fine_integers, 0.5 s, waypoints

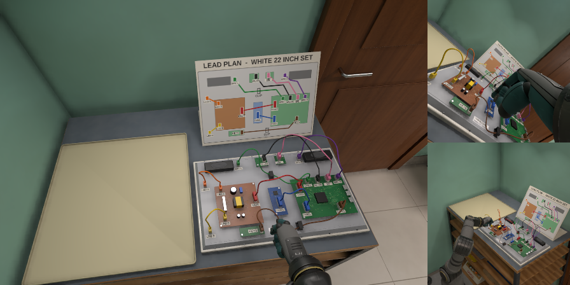R 463 168 995, 43 7 -90, 90 -3 43, 0, tips 18 37 68, 15 40 104, 5 37 63. Base. Camera 305 331 1601, 58 -7 -81, -12 -99 0
46277,16766,99513,20228,19850,5316,0,1789,3704,6777,1473,4030,10433,497,3663,6267,0,0,0

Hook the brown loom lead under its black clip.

42639,16840,106088,21127,21054,2161,0,1821,3774,6829,1386,4077,10463,494,3639,6292,-37,-38,0
